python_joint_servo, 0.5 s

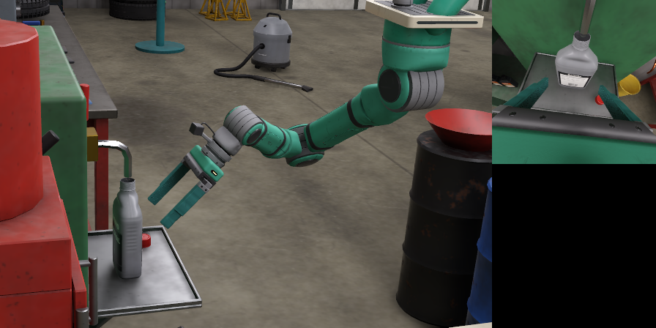R joints 77 54 -89 134 -150 84 -136, 623 -80 144, 69 1 -72, 1 -100 0, 128. Camera 1000 1638 900, -30 -89 -34, -95 30 6
arm.servo_j([1.348, 0.936, -1.552, 2.338, -2.610, 1.468, -2.374])
arm.gripper.move(0.128)

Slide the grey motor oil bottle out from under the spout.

arm.servo_j([1.332, 0.924, -1.574, 2.275, -2.637, 1.417, -2.386])
